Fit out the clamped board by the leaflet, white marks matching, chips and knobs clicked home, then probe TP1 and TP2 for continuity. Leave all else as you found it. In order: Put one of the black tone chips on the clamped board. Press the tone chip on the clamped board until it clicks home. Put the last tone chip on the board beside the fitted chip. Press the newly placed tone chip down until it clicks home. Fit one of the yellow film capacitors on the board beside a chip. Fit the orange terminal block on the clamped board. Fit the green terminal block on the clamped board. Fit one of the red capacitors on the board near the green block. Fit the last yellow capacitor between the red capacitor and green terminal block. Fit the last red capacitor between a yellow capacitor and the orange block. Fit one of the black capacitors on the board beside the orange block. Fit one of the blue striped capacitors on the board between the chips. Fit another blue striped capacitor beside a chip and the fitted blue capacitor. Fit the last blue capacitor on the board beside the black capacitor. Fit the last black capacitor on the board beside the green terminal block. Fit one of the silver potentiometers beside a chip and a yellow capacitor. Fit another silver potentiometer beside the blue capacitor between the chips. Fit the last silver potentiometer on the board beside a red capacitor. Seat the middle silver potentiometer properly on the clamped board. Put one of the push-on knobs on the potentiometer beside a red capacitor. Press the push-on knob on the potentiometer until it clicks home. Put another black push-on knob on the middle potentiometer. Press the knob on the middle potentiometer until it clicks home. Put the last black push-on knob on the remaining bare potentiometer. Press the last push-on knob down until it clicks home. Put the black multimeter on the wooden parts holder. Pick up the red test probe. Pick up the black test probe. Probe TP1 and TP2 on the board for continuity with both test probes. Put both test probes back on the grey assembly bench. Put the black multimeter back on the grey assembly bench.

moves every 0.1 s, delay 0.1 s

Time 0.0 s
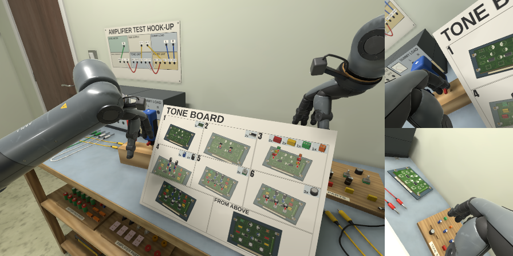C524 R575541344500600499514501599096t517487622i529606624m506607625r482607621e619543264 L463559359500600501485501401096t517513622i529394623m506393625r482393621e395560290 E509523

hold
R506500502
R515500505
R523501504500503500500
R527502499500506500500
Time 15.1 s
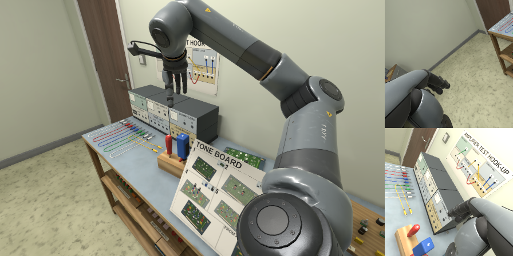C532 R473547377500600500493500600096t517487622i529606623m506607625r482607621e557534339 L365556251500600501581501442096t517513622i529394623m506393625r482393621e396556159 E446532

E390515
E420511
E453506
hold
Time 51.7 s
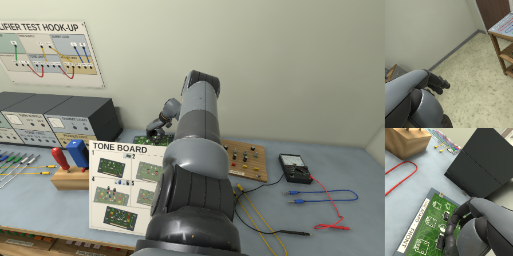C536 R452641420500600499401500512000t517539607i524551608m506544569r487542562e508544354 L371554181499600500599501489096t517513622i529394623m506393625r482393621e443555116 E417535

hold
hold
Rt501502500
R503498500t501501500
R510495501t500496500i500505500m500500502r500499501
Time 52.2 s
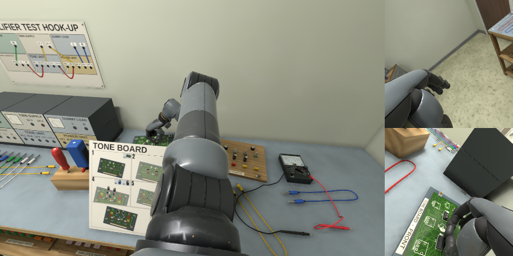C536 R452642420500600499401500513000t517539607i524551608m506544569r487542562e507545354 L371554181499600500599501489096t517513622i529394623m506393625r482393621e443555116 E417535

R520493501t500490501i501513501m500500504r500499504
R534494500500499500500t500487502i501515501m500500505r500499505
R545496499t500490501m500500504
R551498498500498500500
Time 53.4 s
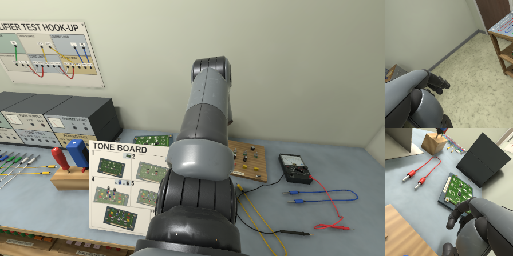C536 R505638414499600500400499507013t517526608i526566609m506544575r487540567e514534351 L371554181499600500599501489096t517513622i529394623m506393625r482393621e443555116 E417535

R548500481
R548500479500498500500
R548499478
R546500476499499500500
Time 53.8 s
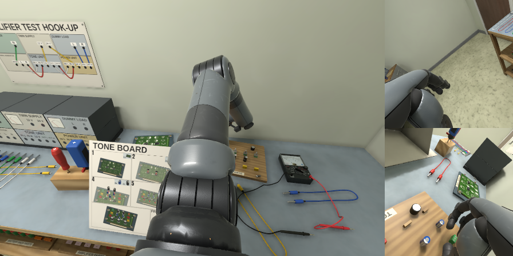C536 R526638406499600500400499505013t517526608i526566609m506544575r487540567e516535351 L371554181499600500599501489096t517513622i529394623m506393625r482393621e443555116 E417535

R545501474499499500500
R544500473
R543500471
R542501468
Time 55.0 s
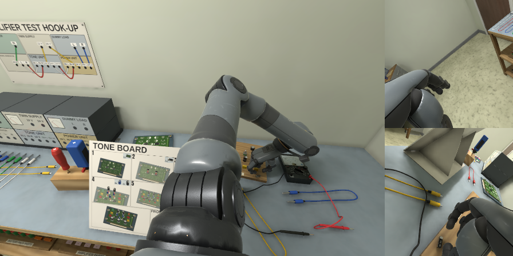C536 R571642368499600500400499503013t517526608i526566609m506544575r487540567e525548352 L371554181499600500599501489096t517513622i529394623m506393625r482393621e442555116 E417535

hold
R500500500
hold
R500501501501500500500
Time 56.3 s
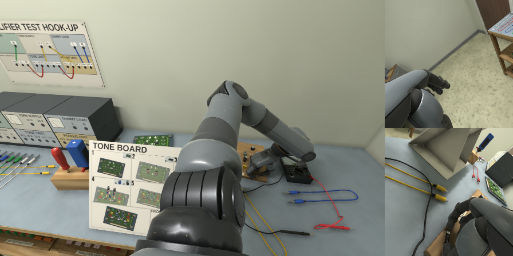C536 R571647368499600502400499501013t517526608i526566609m506544575r487540567e527551352 L371554181499600500599501489096t517513622i529394623m506393625r482393621e443555116 E417535

Ri499495500
Ri499494500
Rt501498500i500498499
Rt501500499i500497498m500500498r500500498
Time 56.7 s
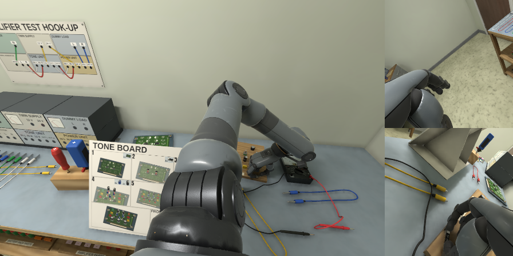C536 R571647368499600502400499501006t517530608i525561610m506544575r487540567e527551352 L371554181499600500599501489096t517513622i529394623m506393625r482393621e443555116 E417535

Rt501502498m500500497r500500497
Rt501505498i500497498
Ri500497499m500500497r500500497
Ri500496499m500500497r500500497
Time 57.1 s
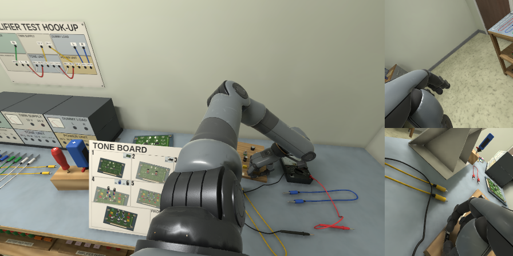C536 R571647368499600502400499501006t517529607i525560609m506544572r487540564e527551352 L371554181499600500599501489096t517513622i529394623m506393625r482393621e443555116 E417535

Rm500500497
R500499500t500504499m500500497r500500497
R500495500m500500497
R499489500
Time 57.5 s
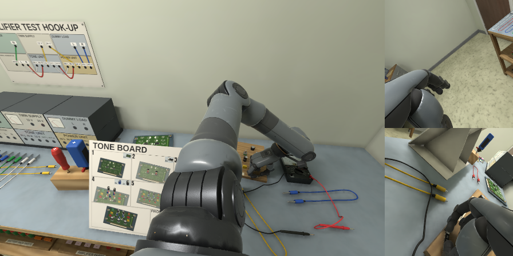C536 R571647368499600502400499501006t517530607i525560609m506544569r487540561e527551352 L371554181499600500599501489096t517513622i529394623m506393625r482393621e443555116 E417535

R499481501m500500497r500501498
R492478504
R477481510
R462487517500501500500
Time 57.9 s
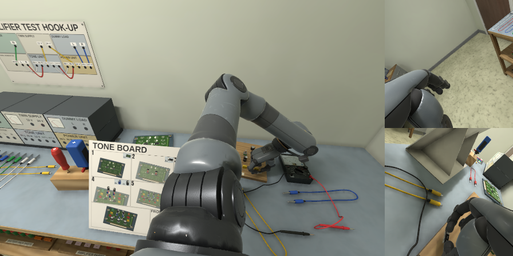C536 R570640369499600502400499501006t517530607i525559609m506544565r487541558e524545352 L371554181499600500599501489096t517513622i529394623m506393625r482393621e442555116 E417535

R454492521499502500500
R452494522499502500500
R452495522500502500500
R452496522
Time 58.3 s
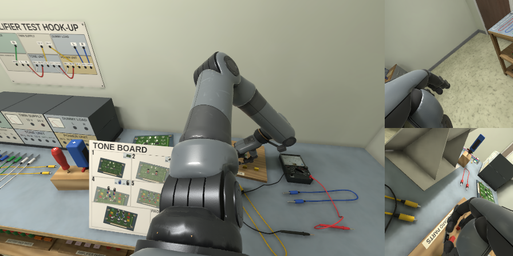C536 R552636377500600501400500503006t517530607i525559609m506544565r487541558e517532350 L371554181499600500599501489096t517513622i529394623m506393625r482393621e443555116 E417535

R452497522500501500500
R451498522500502500500
R451499522500502500500
R451500522500502500500
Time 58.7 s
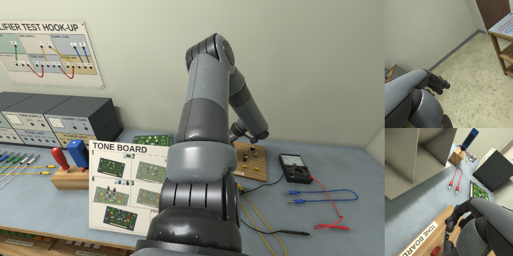C536 R530634386500600501400500505006t517530607i525559609m506544565r487541558e512523346 L371554181499600500599501489096t517513622i529394623m506393625r482393621e443555116 E417535

R451500523
R452501523501501500500
R452502522501502500500
R451502522500502500500
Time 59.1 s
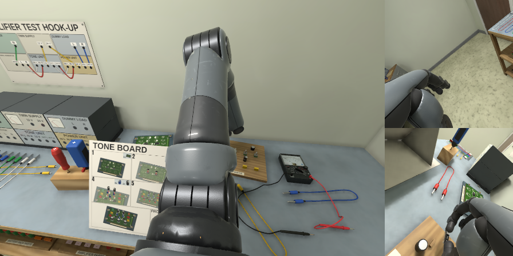C536 R509634396501600500400501507006t517530607i525559609m506544565r487541558e511520345 L371554181499600500599501489096t517513622i529394623m506393625r482393621e443555116 E417535

R451503522500502500500
R452504522
R452505522501501500500
R451506522501502500500
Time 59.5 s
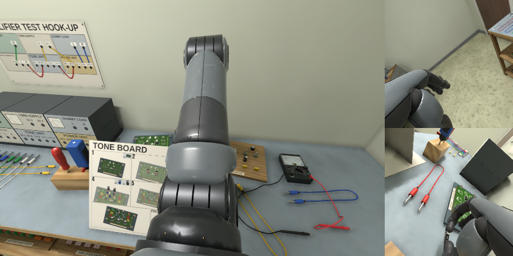C536 R488636405501600499400501509006t517530607i525559609m506544565r487541558e510523347 L371554181499600500599501489096t517513622i529394623m506393625r482393621e443555116 E417535

R451506522
R452507522500502500500
R455507521
R461508518501502501500
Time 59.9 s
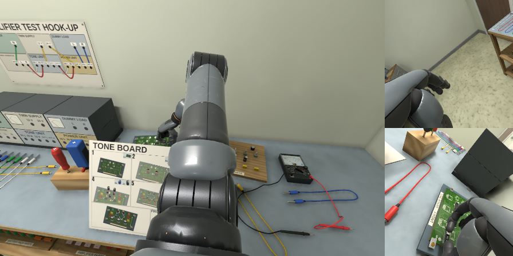C536 R466639414502600499401502512006t517530607i525559609m506544565r487541558e511533351 L371554181499600500599501489096t517513622i529394623m506393625r482393621e443555116 E417535

R471509513
R482508507
R493504503
R499501500500500500500
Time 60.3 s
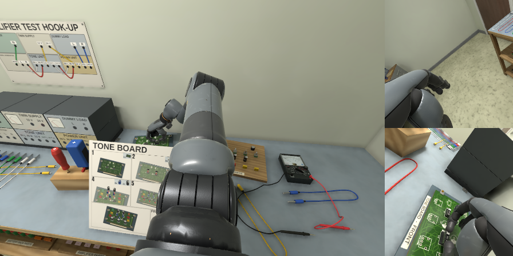C536 R453642420501600499401502513006t517530607i525559609m506544565r487541558e510546354 L371554181499600500599501489096t517513622i529394623m506393625r482393621e443555116 E417535

R500499500
hold
hold
R500500499503500498500
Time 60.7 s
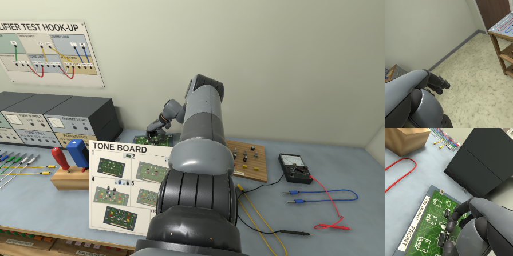C536 R453642420502600499401502514006t517530607i525559609m506544565r487541558e510547354 L371554181499600500599501489096t517513622i529394623m506393625r482393621e443555116 E417535

R500500499505500497500
R499500500504501497500
R499502500503501497500
hold
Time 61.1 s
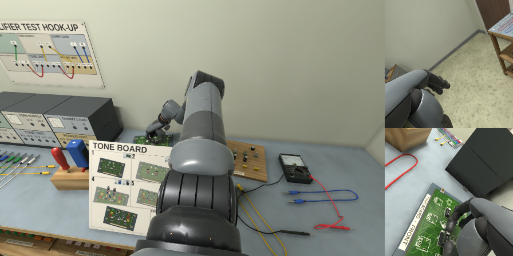C536 R453643420505600504401504514006t517530607i525559609m506544565r487541558e510545354 L371554181499600500599501489096t517513622i529394623m506393625r482393621e443555116 E417535

hold
R500500500
hold
hold
R500501499501500498500
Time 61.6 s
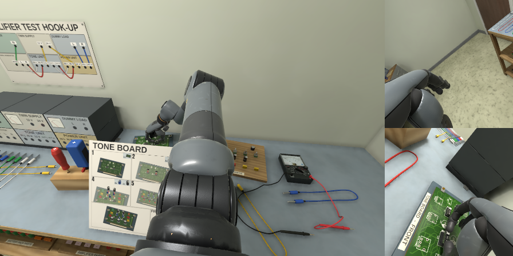C536 R453643420507600506401506515006t517530607i525559609m506544565r487541558e510544354 L371554181499600500599501489096t517513622i529394623m506393625r482393621e443555116 E417535

R500502499502501497500
R500503500
R500503500
R500503500
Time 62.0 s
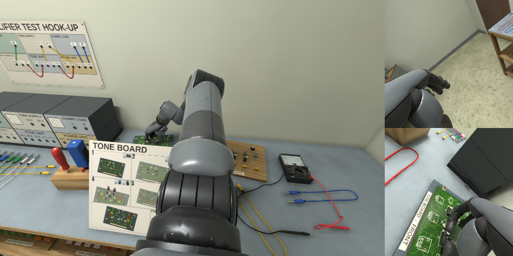C536 R453644420509599507402508516006t517530607i525559609m506544565r487541558e510544354 L371554181499600500599501489096t517513622i529394623m506393625r482393621e443555116 E417535

R500502500
hold
R500501500
hold
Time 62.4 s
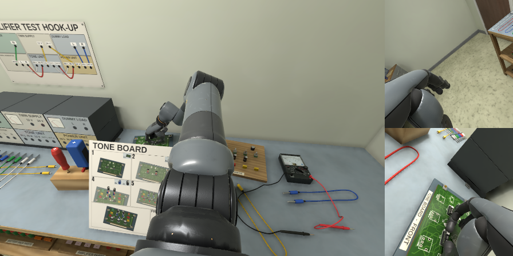C536 R453645420509599507402508516006t517530607i525559609m506544565r487541558e510545354 L371554181499600500599501489096t517513622i529394623m506393625r482393621e443555116 E417535

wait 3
Rt501502499i500499499
Rt501500500i500499500
Rt500499500i500501500
Rt500498500i500502500
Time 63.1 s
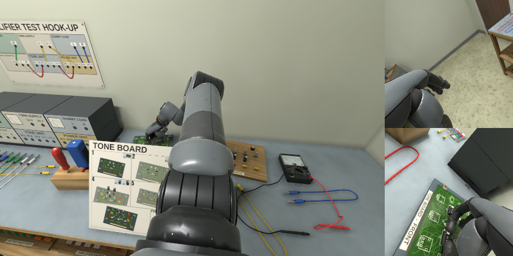C536 R453645420509599507402508516006t517529607i525559609m506544565r487541558e510545354 L371554181499600500599501489096t517513622i529394623m506393625r482393621e443555116 E417535

Rt499497500i500503500
Rt500496500i500503500
Ri500503500
Rt501500500i500503500m500499504r500499504
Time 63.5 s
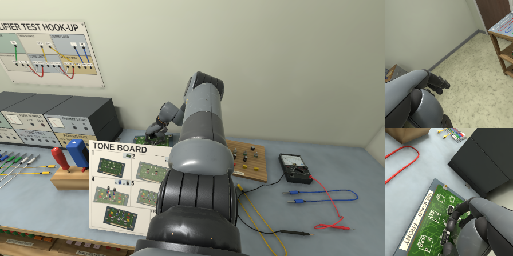C536 R453645420509599507402508516010t516526607i525562609m506544565r487541558e510545354 L371554181499600500599501489096t517513622i529394623m506393625r482393621e443555116 E417535

Rm500500506r500499505
Ri500502500m500499507r500499506
Rt500501500m500500506r500500505
hold
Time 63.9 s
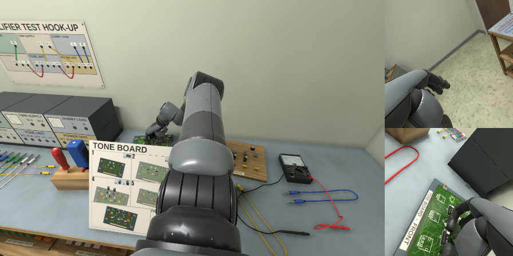C536 R453645420509599507402508516012t517526607i526565609m506543570r487540563e510545354 L371554181499600500599501489096t517513622i529394623m506393625r482393621e443555116 E417535

R500497500r500500502
R501492499m500501501
R504491500
R510494501
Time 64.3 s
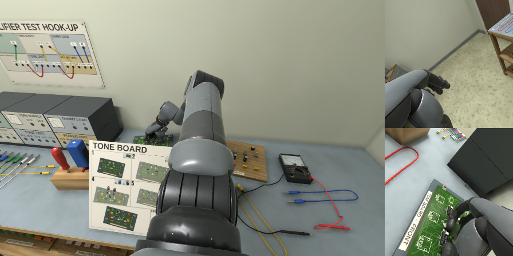C536 R453644420509599507402508516012t517527607i526566609m506543574r487540566e510544354 L371554181499600500599501489096t517513622i529394623m506393625r482393621e443555116 E417535

R513499500
R512501501
R508504501
R503505500
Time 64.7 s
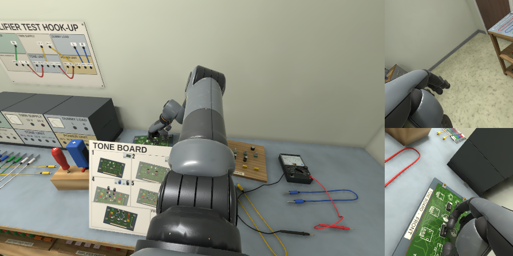C536 R457643420509599507402508516012t517527607i526566609m506544575r487540566e510541353 L371554181499600500599501489096t517513622i529394623m506393625r482393621e443555116 E417535

R501506500
R501507500
R501509500
R501511500i500501502
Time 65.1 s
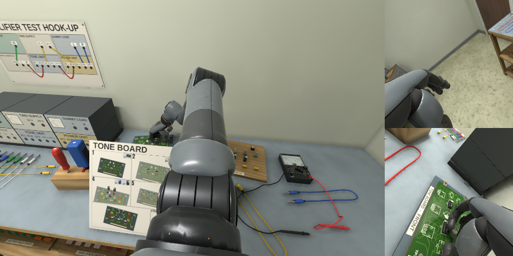C536 R458644421509599507402507516011t517527607i526565607m506544575r487540566e511542354 L371554181499600500599501489096t517513622i529394623m506393625r482393621e443555116 E417535

R502511499i500502503
Ri500503504
R503510499
Ri500504505
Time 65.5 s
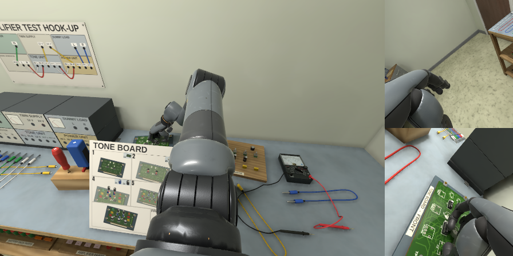C536 R457644421508599508401506516011t517527607i526563606m506544575r487540566e511543354 L371554181499600500599501489096t517513622i529394623m506393625r482393621e442555116 E417535

Ri500505505
Ri500505505
Ri500506505
R503507499i500506505
R503501499i500506506
R502493500i500506505
